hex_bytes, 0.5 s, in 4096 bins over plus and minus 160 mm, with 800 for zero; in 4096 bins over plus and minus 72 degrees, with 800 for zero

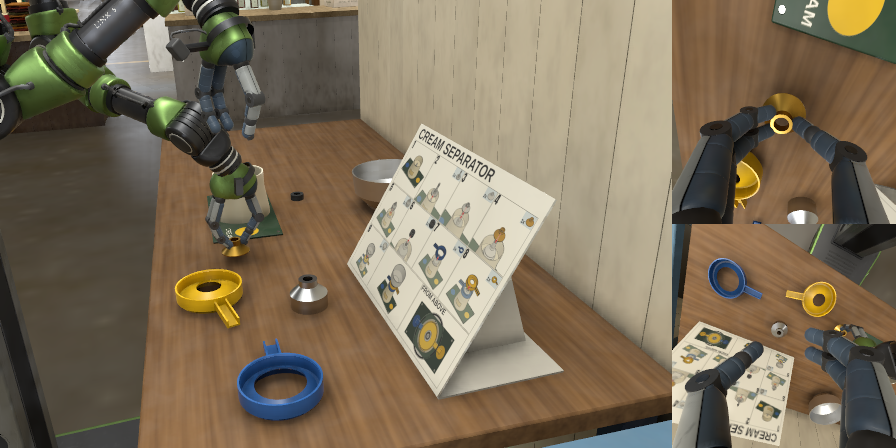R -155 213 890, 0 100 0, -71 0 70, 45, tips 0 -32 146, 12 31 147, -12 30 146. L -217 497 1132, -6 100 -3, 91 7 41, 16, tips 0 17 145, 12 -17 146, -12 -17 146. Base. Camera 545, -1 39 92, 100 4 0

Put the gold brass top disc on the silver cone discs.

800800800800800800A48800800800800800800800800800C6D94F3F07FD7DD669FFA8007C07EB80083C7EE80082F7EE800800800
